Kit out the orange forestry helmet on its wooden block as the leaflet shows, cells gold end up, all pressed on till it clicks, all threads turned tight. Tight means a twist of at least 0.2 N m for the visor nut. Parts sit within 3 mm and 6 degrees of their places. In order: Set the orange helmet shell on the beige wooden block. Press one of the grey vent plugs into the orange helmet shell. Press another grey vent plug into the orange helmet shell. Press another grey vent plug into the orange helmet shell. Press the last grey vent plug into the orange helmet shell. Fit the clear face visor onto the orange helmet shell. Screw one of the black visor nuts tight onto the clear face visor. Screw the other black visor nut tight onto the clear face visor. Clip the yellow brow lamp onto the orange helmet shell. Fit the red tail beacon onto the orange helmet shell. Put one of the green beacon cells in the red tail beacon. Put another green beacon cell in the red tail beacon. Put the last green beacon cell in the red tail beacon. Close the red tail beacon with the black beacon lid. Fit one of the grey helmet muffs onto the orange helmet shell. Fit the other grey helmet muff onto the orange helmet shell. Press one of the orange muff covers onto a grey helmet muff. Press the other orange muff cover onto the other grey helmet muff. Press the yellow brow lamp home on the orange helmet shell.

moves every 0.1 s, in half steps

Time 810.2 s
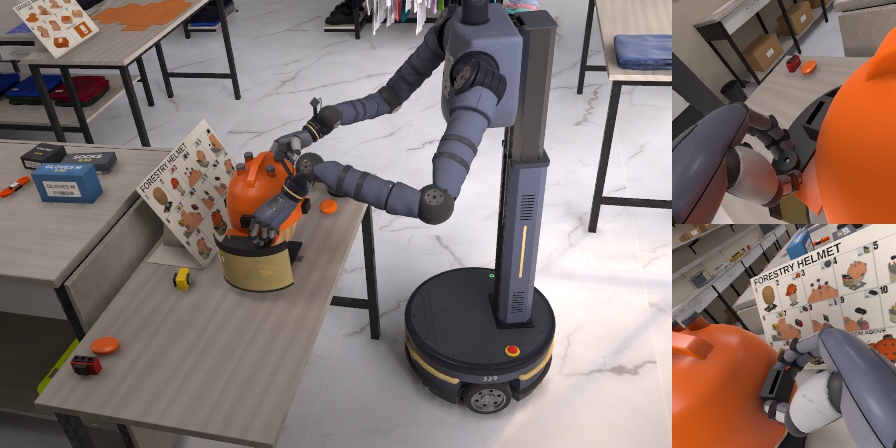C536 R439738654476542413403500526029t516524624i524569626m506569625r490543556l478542551e524738750 L433745580478597512582512555021t518470624i523434625m506436625r490460564l479461557e537718561

Rt505544480i496475491 L499498494502590501500t499488497i500505499m500506498r500500497l501499497
L498498496503576502500t497492498i500504499m500504499r500500499l500500499
L498498496502550504500t496499500i499500500m500501500r500500501l500500501
L501498496500524503500t496502500i500497500m500499500
L501500496500502500500t495503500i500495500m500497500
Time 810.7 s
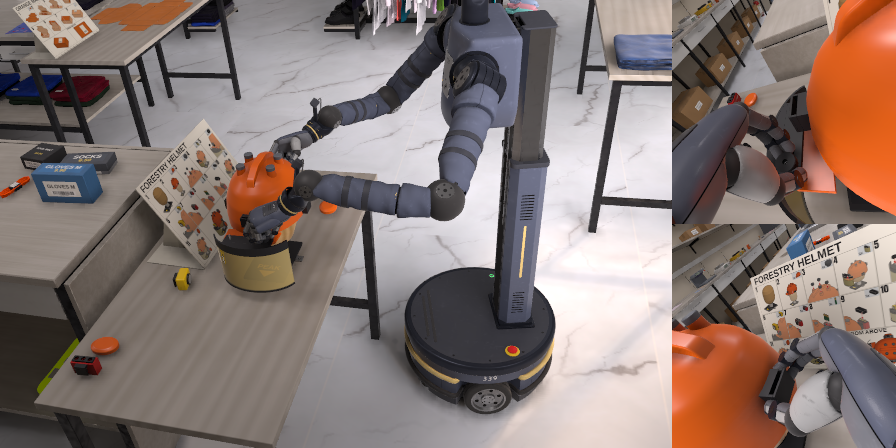C536 R439738654476542413403500526029t516524624i524569626m506569625r490543556l478542551e524738750 L433745580484596522598513512022t523471624i523434625m506434625r491460564l479461557e542710554

L501500498498480499500t495504500i500496500m500497500
L503502502498452499500i500499500m500498500
L502500504500430500500t497502500
L501500506498414499500t496499500i500498501r500500502l500500502e466536539
L499500507498402499500t497494499i500501500m500502500r500500501
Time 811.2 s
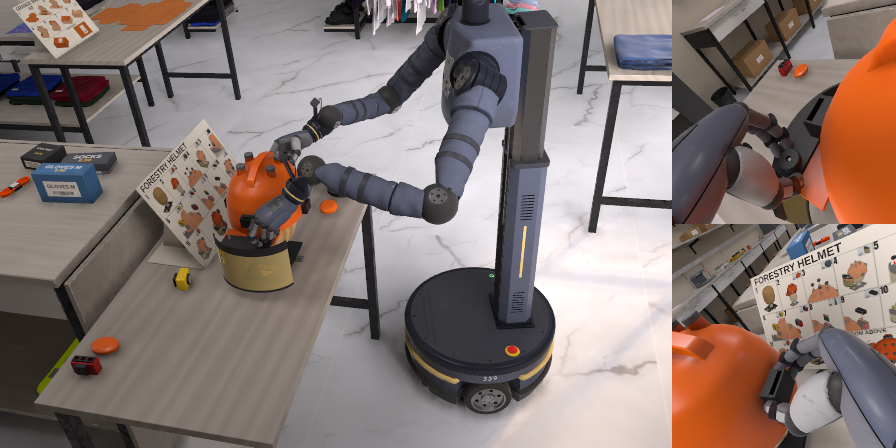C536 R439738654476542413403500526029t515524624i523569626m506569625r490543556l478542551e524738750 L433745579476597510576512564027t516473624i523430625m506432625r491460565l479461558e539716559

L498498509498412499500t499488497i500503499m500505499r499499498l500500499
L499498507498446499500t501482495i499508498m500508498r500500497
Rt504544479i497476491 Lt502481494i499508498m500508497r500500497l501500497
L501498498500504500500i499509498r500500497l501499498
L501500496500534500500i499510498m500507498l501499498
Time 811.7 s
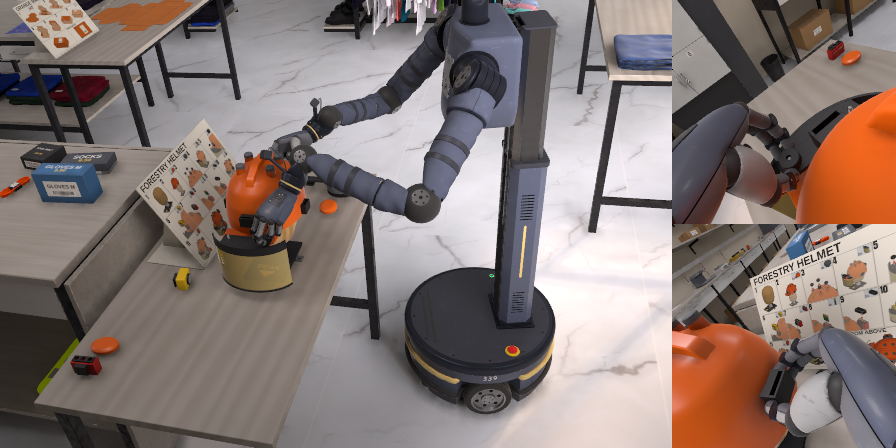C536 R439738654476542413404500526029t515524624i523569625m506569625r490543556l478542551e525738750 L433745580474597503555512582018t515467623i523432625m506436624r490460561l479460555e531721568

L499500494500574500500t503483494r500500497l500500498
L499500494500596500500t501482494l500500498e561452431
L500500497502592501500t498481493m500505498r500499497l500500498
L498498499503584502500t495484495i499509498m500504499r500500498
L498498499502562504500t496493498i500503499m500502499r499500500
